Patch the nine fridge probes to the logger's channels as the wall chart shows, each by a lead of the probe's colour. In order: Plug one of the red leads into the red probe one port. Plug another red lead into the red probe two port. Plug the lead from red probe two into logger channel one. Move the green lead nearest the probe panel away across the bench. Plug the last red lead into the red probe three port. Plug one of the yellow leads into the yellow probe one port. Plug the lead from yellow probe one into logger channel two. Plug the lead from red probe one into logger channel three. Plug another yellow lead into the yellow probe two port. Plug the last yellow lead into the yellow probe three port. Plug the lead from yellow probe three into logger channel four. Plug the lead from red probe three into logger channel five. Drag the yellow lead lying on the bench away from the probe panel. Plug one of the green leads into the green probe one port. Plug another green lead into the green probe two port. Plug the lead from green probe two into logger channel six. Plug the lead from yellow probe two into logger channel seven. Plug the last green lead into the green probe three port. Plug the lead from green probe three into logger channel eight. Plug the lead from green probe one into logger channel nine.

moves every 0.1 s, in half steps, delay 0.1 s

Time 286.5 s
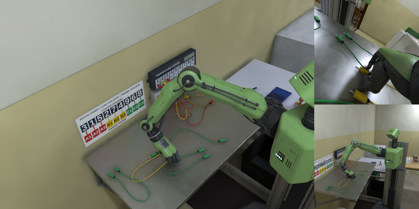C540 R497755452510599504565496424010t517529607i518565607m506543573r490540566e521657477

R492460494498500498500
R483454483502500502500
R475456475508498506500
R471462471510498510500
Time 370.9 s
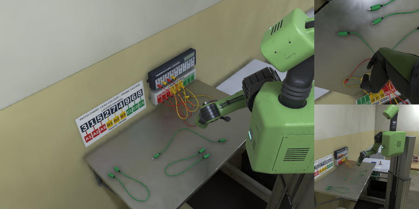C540 R551726497533531589451586488009t518530606i518564608m506544574r490541566e612689487

B500500428
B500500434
B500500440
B500500447
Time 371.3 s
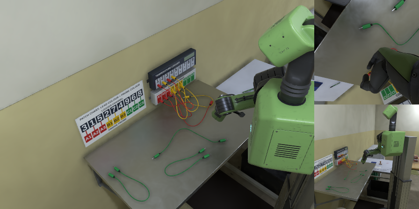C540 R575726503551531580450586498009t518530606i518564608m506544574r490541566e632689481

B500500455
R497500500500500500500 B500500462
B500500471
B500500479
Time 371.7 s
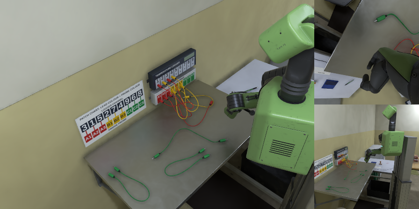C540 R590726504561531573450586505009t518530606i518564608m506544574r490541566e642689476

B500500489
R497498500
hold
hold
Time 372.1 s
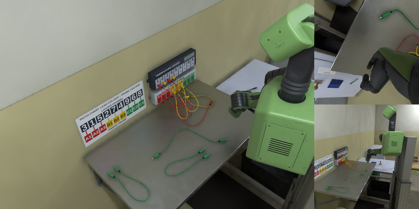C540 R593726504563531571450586506009t518530606i518564608m506544574r490541566e644689475

hold
hold
R500504500
R500514500e500514500
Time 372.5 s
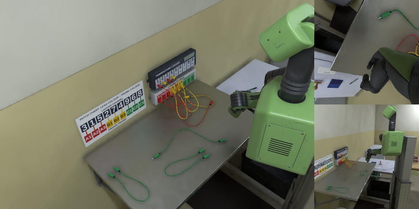C540 R593726504563531571450586506009t518530606i518564608m506544574r490541566e644689475

R500524500e500526500
R498526499e499532502
R498516499e500520500
hold
